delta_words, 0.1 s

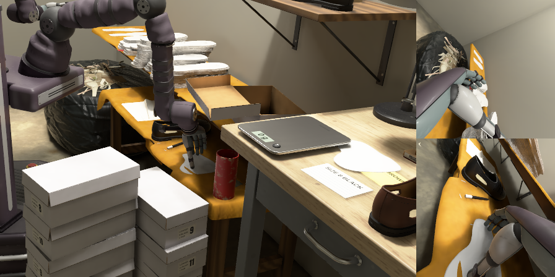R 7 816 1707, 21 98 2, 6 -3 100, 97, tips 13 -19 139, 21 95 139, 4 89 141, -12 89 136, -27 90 121. L -572 405 2315, 94 -17 31, 24 -33 -91, 114, tips 15 24 137, 21 -109 141, 4 -109 141, -13 -110 136, -28 -111 118. Camera 829, 3 40 92, 100 -8 0

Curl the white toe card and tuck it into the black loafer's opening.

R left 1 down 7 near 3 tipaway 0 close 16t502516504i500491501m500496500r500497500l500497500 L right 1
